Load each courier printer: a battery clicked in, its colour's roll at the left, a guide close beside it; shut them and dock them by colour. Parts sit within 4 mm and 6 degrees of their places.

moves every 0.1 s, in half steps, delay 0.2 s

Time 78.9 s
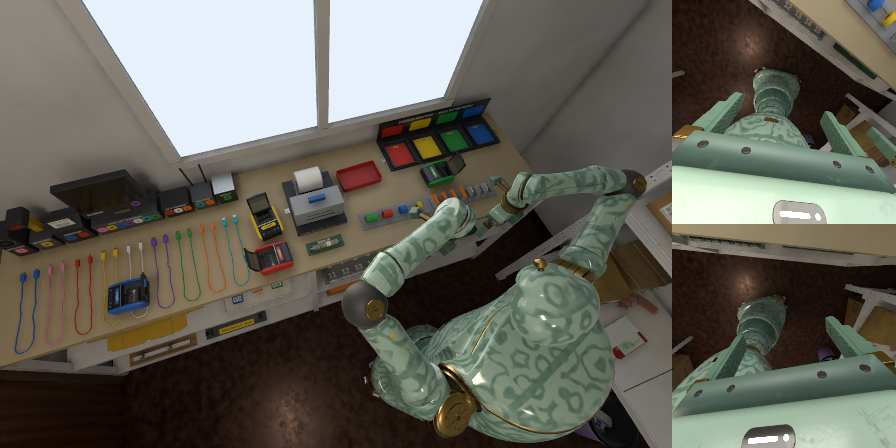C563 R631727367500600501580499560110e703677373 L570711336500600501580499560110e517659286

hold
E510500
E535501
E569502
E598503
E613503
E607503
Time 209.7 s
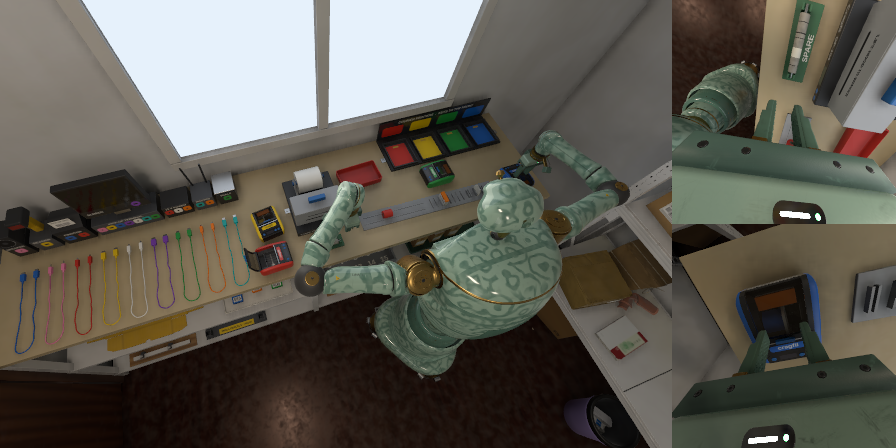C563 R717790465501600500405501467044e748728400 L515763382500600500470500595023e486717316

hold
hold
R496478494500506500500 L518502508500500500540
R488456487500516500500 L540506518500500500540
R474448478499536502500 L568512530500500500540
R459450467497556501500 L590518540500500500514
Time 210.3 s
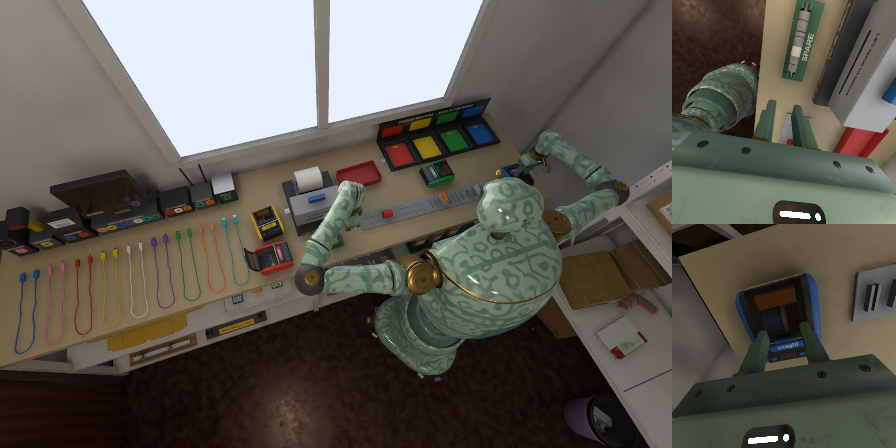C563 R716789465501600500405500469044e748728399 L516763383500600500470500595023e486716318

R446452460498568499500 L602520548
R442456454498576499500 L607520550
R441456452500580500500e500496500 L609520551e538478621
R441456452500578500500e497494508 L609520551
R441456452498578499500 L611520552
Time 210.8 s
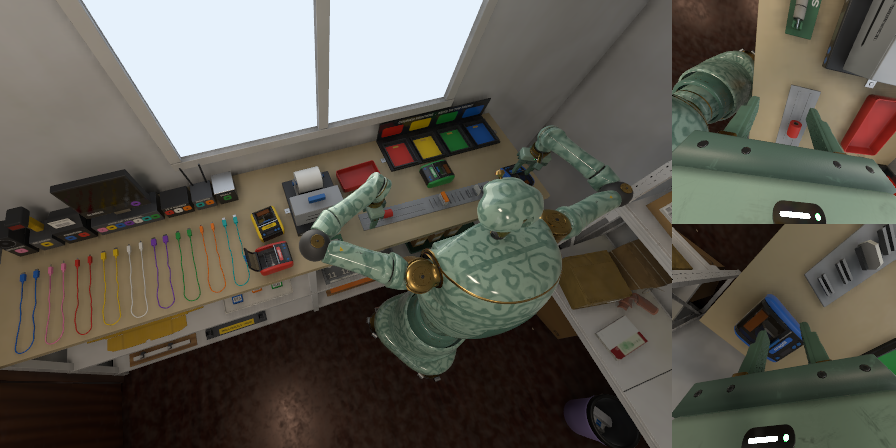C563 R705776456500600500402500520044e749726398 L540767394499600499470500595066e490709343

R444460455498574499500 L611522552
R456468463500558500500 L611522553
R469478474499540502500 L611520553
R484488486497522501500 L611520553
L611520553
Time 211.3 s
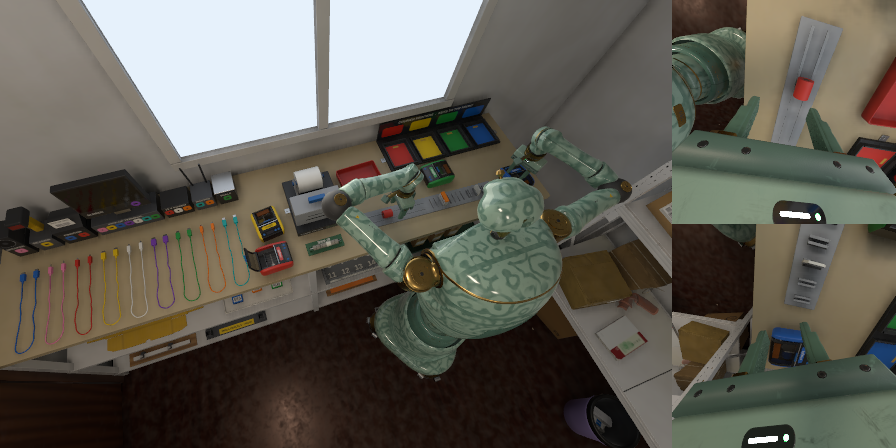C563 R691765445501600501435500576044e747725401 L569773409499600499470500595066e507707374

L611522553
L611522553
L609520553
L609520553
L599518549
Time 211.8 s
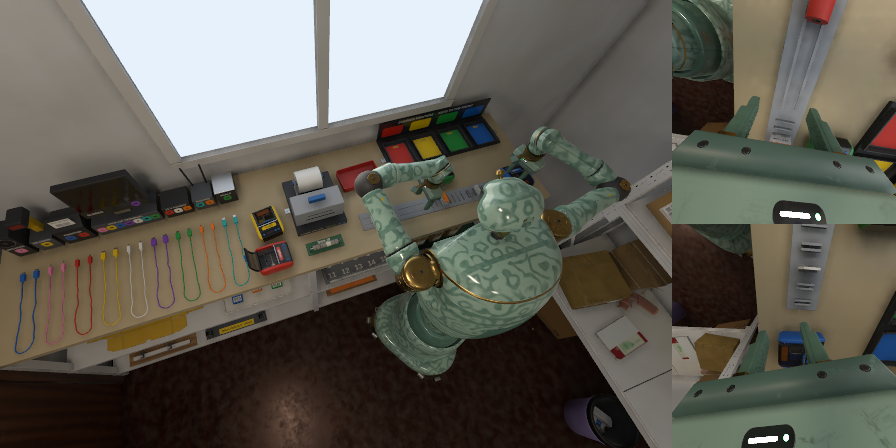C563 R689764443500600500443501582044e746724402 L599779423500600499470501595066e533712395

L587516543
L561510532
L536506519
L514502509
hold
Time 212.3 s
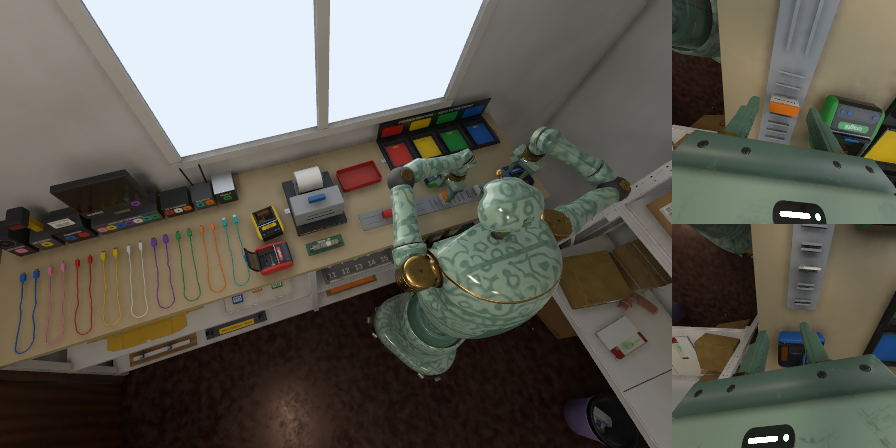C563 R689764443500600499443501582044e746724402 L622784434500600499470501595066e560717402

hold
hold
hold
L509516503
L518536508
L517546506
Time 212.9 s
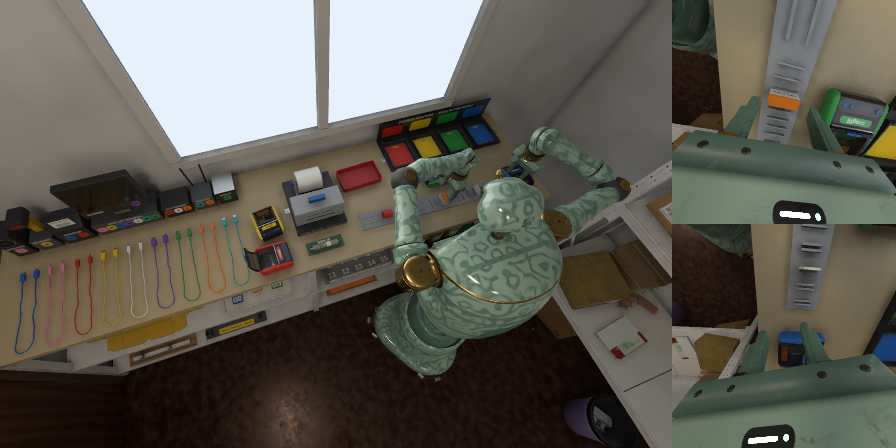C563 R689764443500600499443501582044e746724402 L625784435500600500470500595066e562717402

L508542503
L500530500
L498514499
hold
L501500498
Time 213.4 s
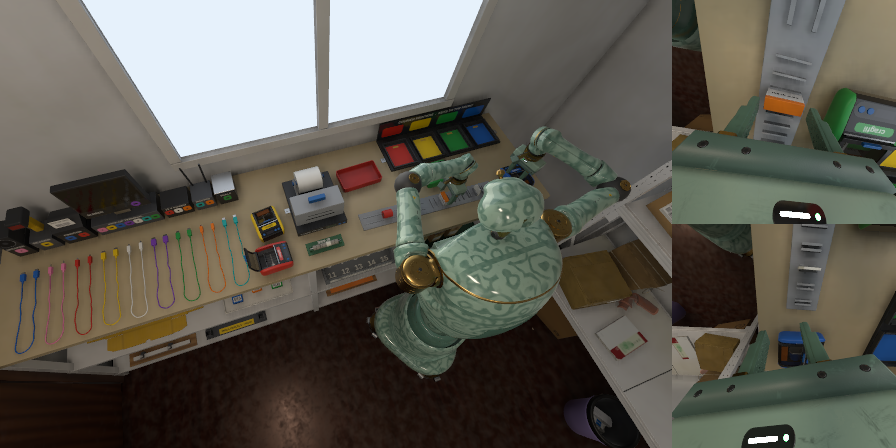C563 R689764443500600499443501582044e746724402 L628794437500600500470500595066e566724402

hold
L501498498500500500474
hold
hold
hold
hold
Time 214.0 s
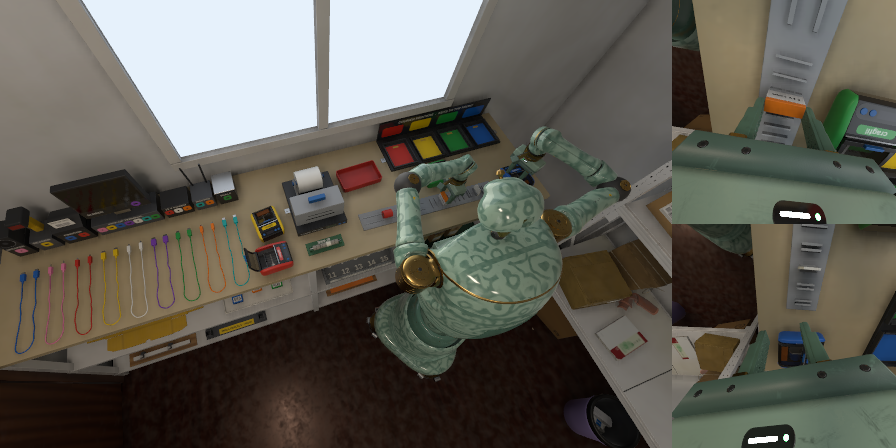C563 R689764443500600499443501582044e746724402 L628795437500600500470500595051e566724402

hold
L500484500
L500464500
L498434499
L496410499
L487410493
L471424486
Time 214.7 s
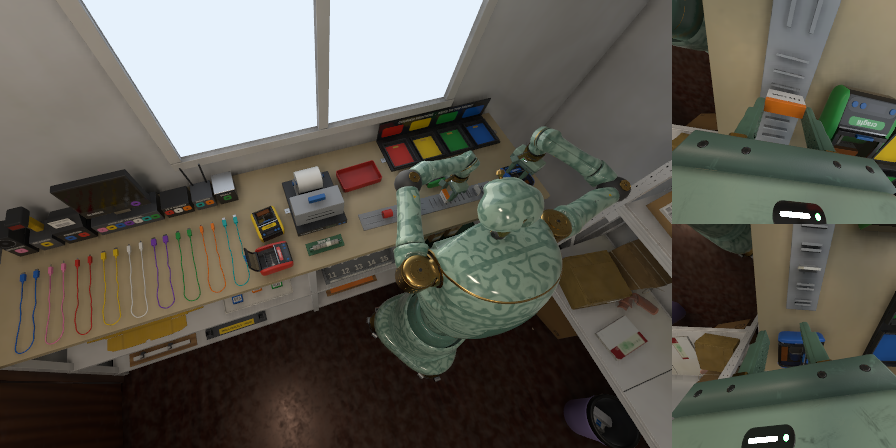C563 R689764443500600499443501582044e746725402 L628787437500600500470500595051e565719402

L439454474
L409480464e400482484
L389494455500498500500e381492476
L380500450e378500466
L378502449497498501500e382500455
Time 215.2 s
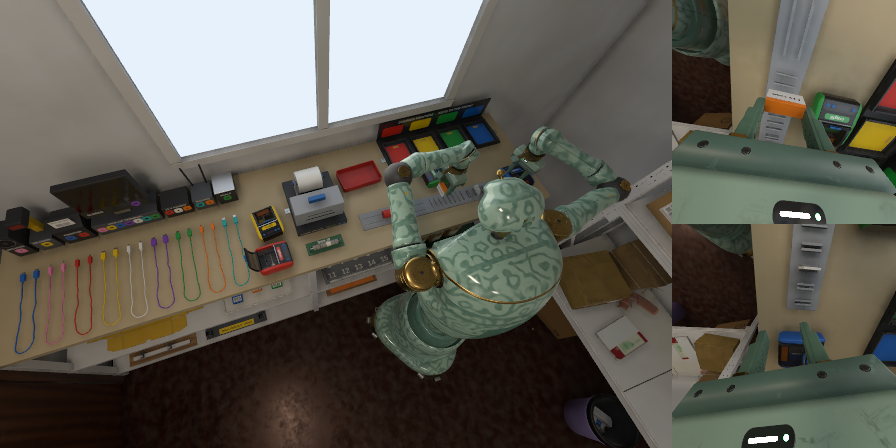C563 R689764443500600499443501582044e746724402 L615771432500600501470500595051e551708399

L376502448e385494441
L376502448e389494429
L378502449
L378502449
L378502449497498501500
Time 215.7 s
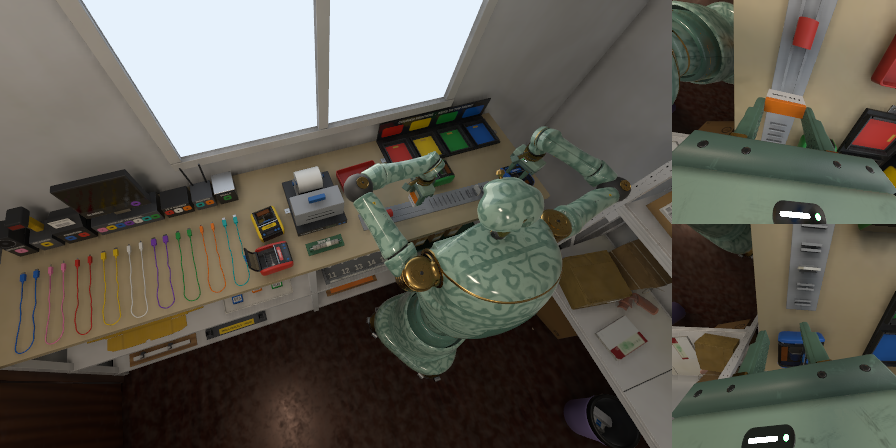C563 R689763443500600499443500582044e746724402 L583771419501600501469499595051e519707385

L376502448
L378502449
L380502450
L380502450499498502500
L377502451
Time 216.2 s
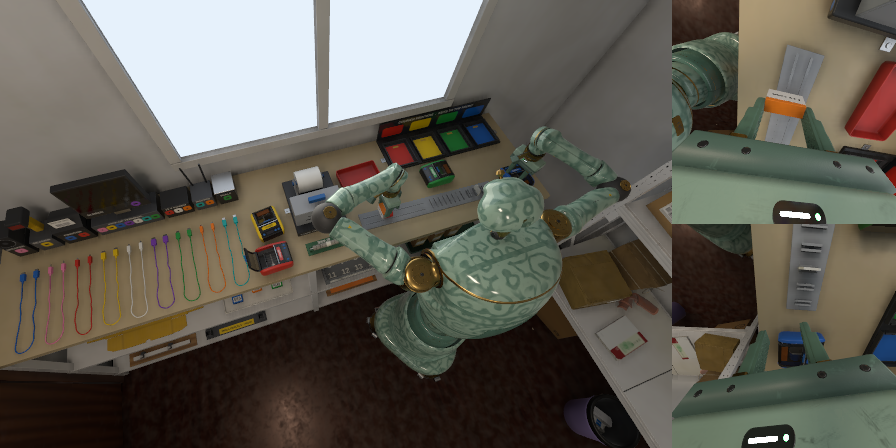C563 R689764443500600499443501582044e746724402 L553771407501600500468500595051e495709358

L375502450
L377504451
L375504450
L377502451500498500500
L375502450
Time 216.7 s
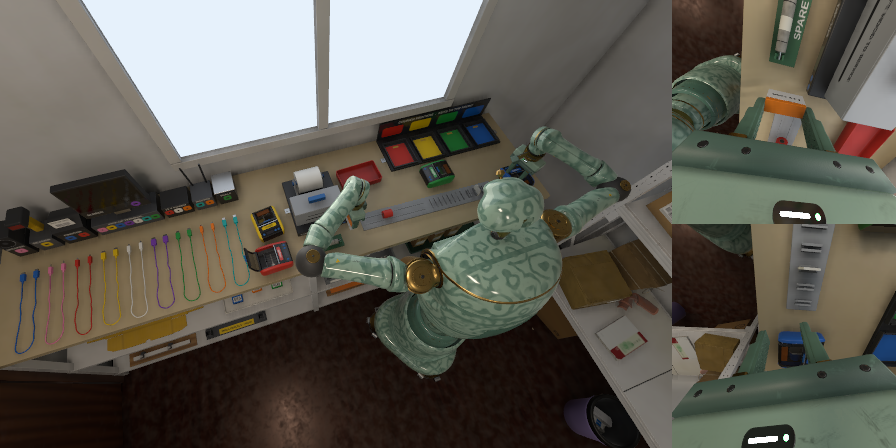C563 R689764443500600499443501582044e746724402 L517772392500600501467500594051e486715327

L375502450
L375502452
L375502452
L375502450499498504500
L375504450
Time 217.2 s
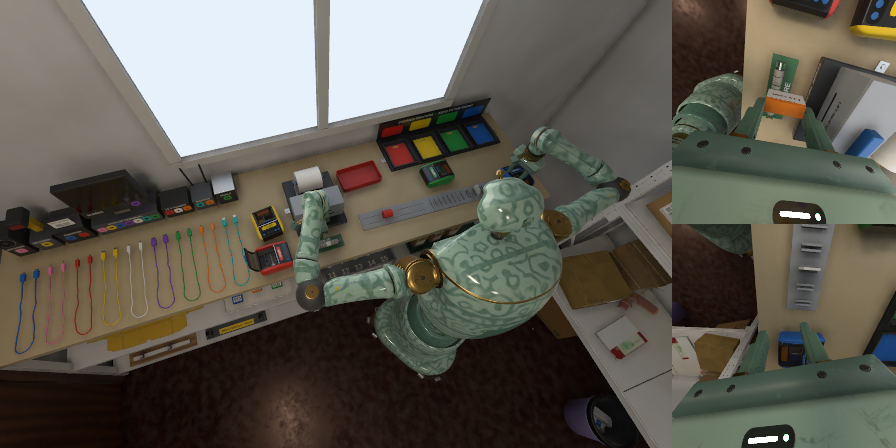C563 R689763443500600499443501582044e746724402 L485772379501600501466500594051e487725307

L375504450
L383510453
L396514457
L426516470
L457516483
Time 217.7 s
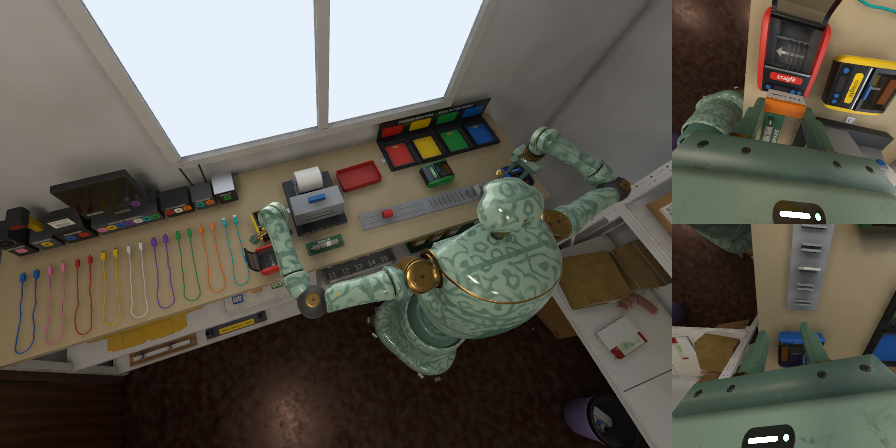C563 R689763443500600499443500582044e746724402 L455773367501600501465500594051e488726304

L482510492
hold
L499500497
hold
hold
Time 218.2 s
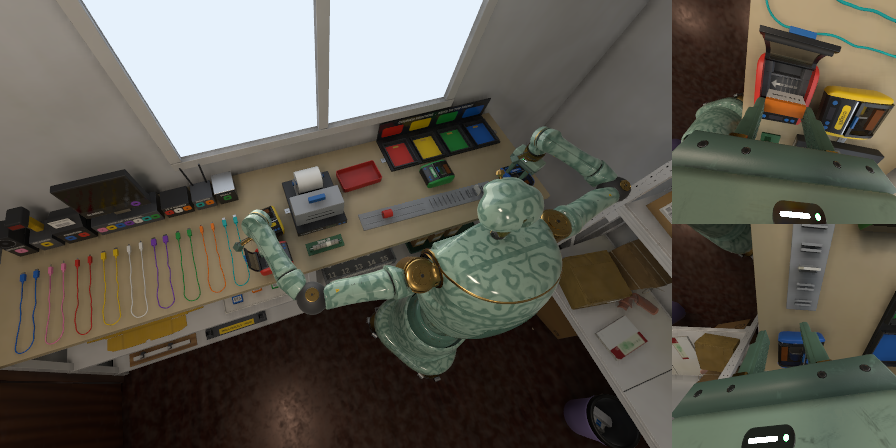C563 R689763443500600499443501582044e746724402 L442777362500600500465500594051e488726306

L500498500
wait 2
L482506492500498500500
L465516486500496500500
L465534486500496500500
L475546491
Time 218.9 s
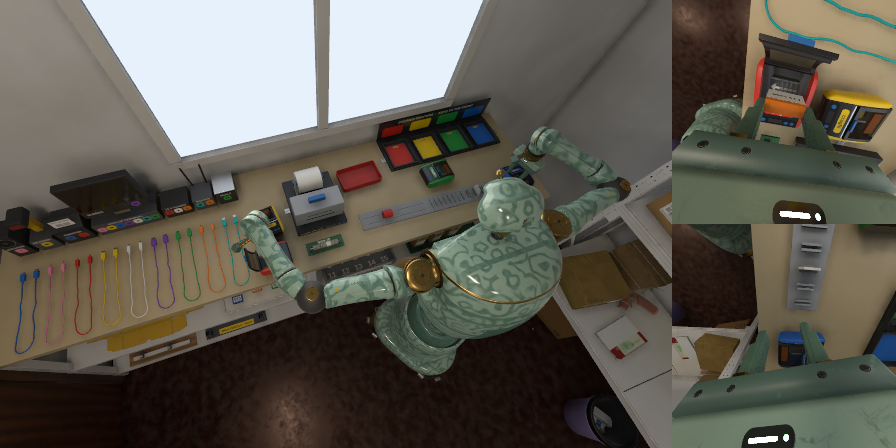C563 R689764443500600499443501582044e746724402 L439778361500600500464500593051e487726306

L487554493
L497554497
L500546500
L500538500
L501532498
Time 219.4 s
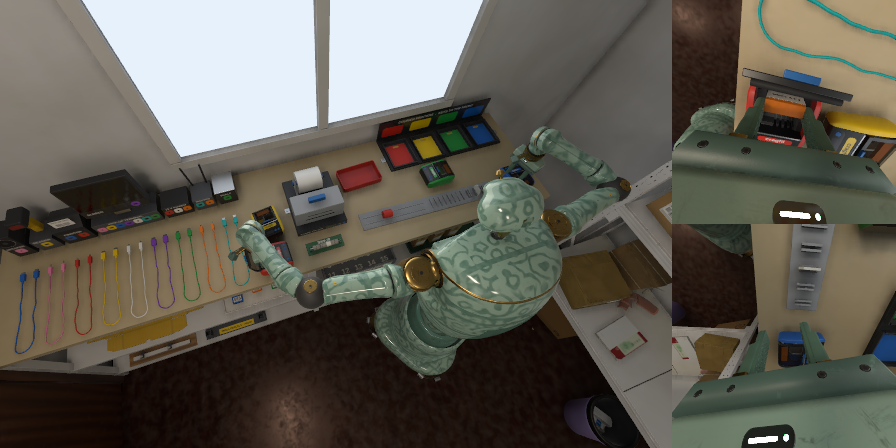C563 R689763443500600499443501582044e746724402 L435791359500600500463500593051e487726310

L501530498
L501530498
hold
L501512498
L501502498
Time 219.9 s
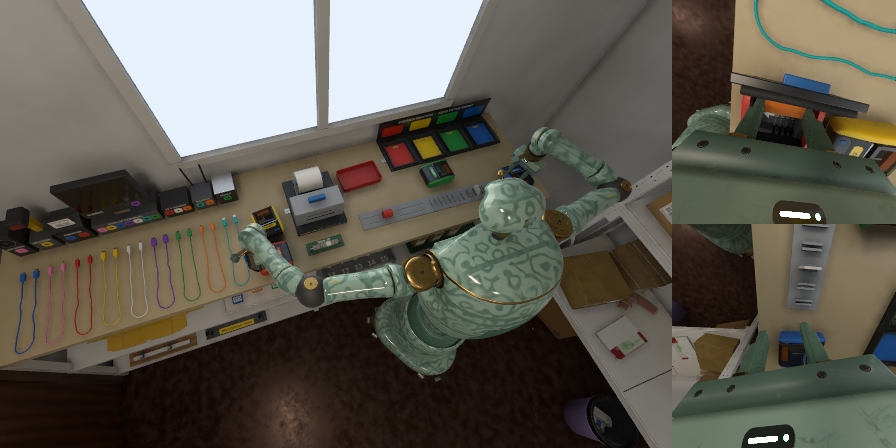C563 R689764443500600500443500582044e746724402 L435795359499600500463500593051e487727311

L501500498
R498498499
hold
hold
L501500498501500498510
L501500498501500498506
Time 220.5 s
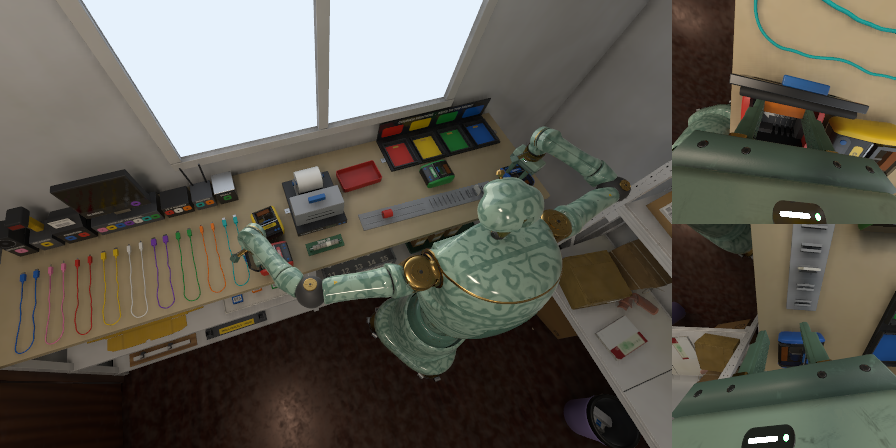C563 R688764443500600500443501582044e746725402 L435795359499600500463500593051e487727310

hold
L500500500500500500500
L502496501
L502484501
L500468500
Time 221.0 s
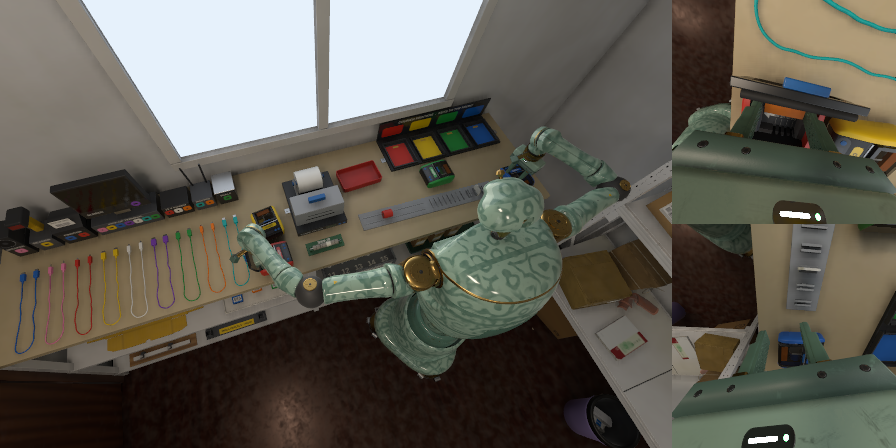C563 R688763443500600499443501582044e746724402 L435795359500600500463500593057e487727310

L502444501
L508428503500498500500
L525436509500492500500
L547458518500484500500
L574480530498474499500
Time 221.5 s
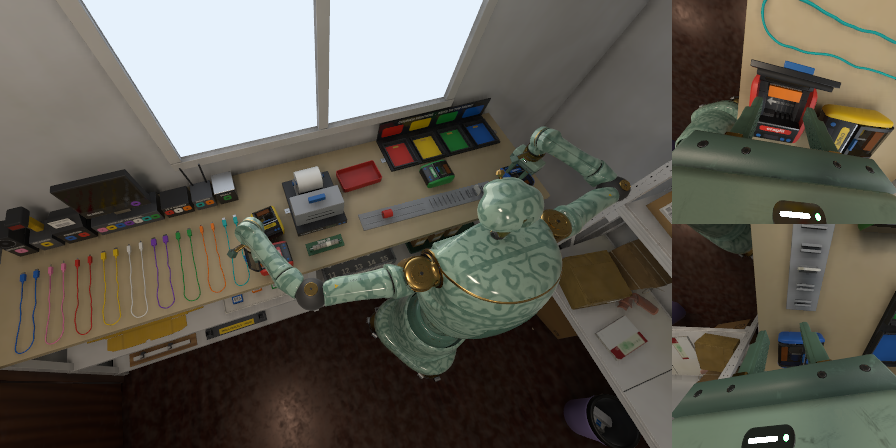C563 R688763443500600499443501582044e746724402 L436782360500600501462499592057e487726309

L599496539498466499500
L612504543498464499500
L616506545501462498500
L617508547501462498500
L619508548501462498500
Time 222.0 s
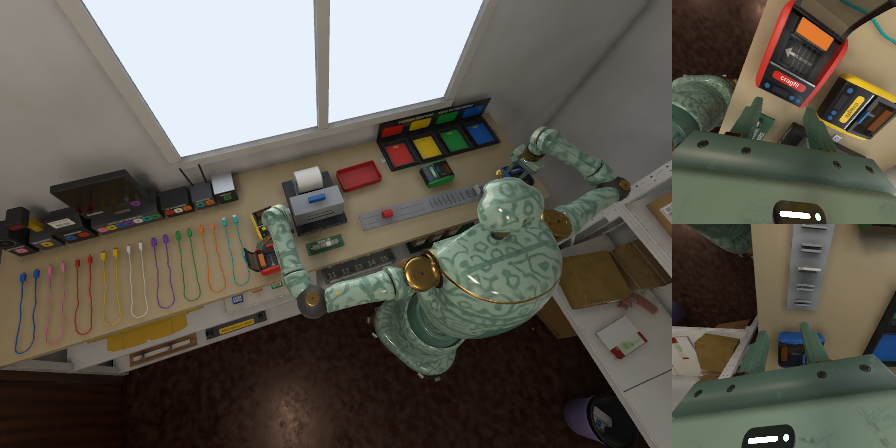C563 R688764443500600499443501582044e746724402 L459779369499600500438500579057e488727303

L617506547501462498500
L618508545501460498500
L618508545501460498500e489482551
L615508547499462497500e488476564
L615506547501462498500e493476574
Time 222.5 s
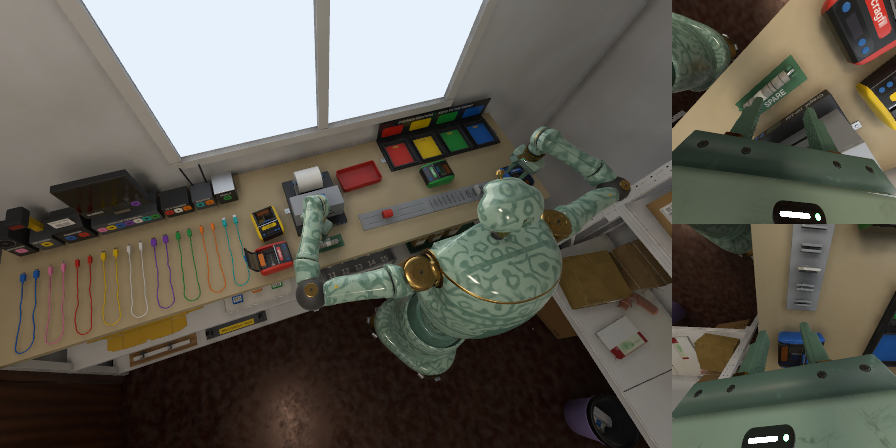C563 R688764443500600499443501582044e746724402 L490781382499600500414499552057e487726308

L615508547501462498500
L616506545501462498500
L618506545501462498500
L617508547501462498500
L617508547501462498500
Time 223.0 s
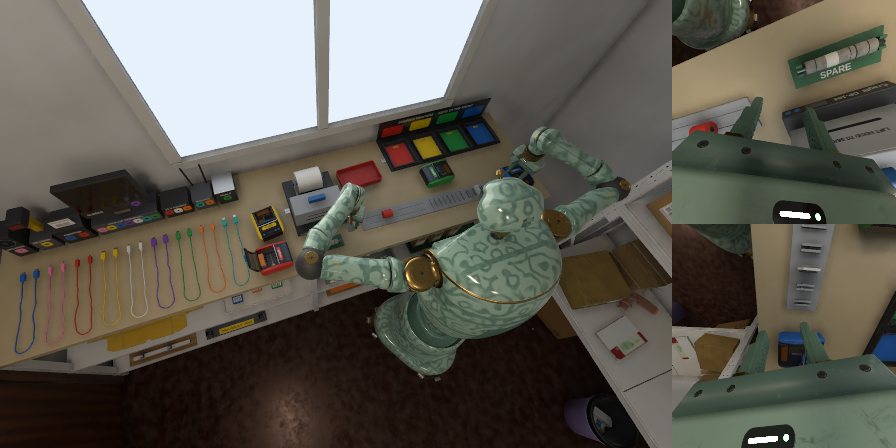C563 R688763443500600500443501582044e746725402 L520782395499600500402499519057e486720329

L615508547501460498500
L615506547501462498500e547504614
L606506543501466498500e555504604
L592506539501470498500
L567504528501478498500
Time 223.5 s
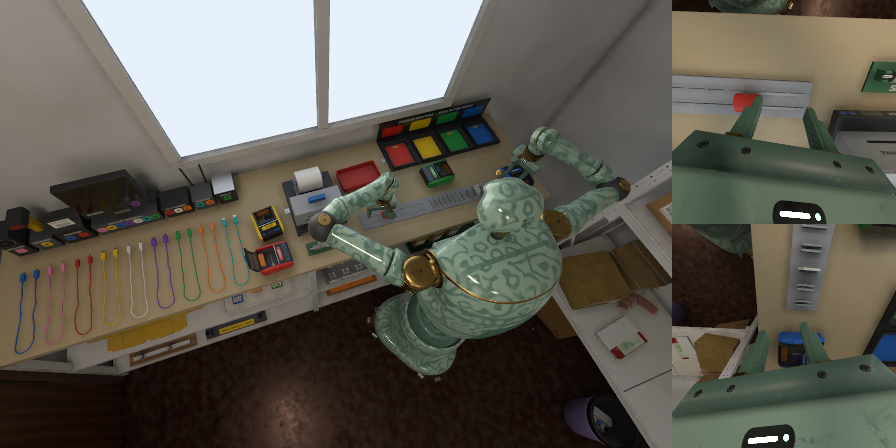C563 R688764443500600499443501582044e746725402 L551784407499600500401499484057e494720359

L541502516501486498500
L519502507
hold
hold
hold
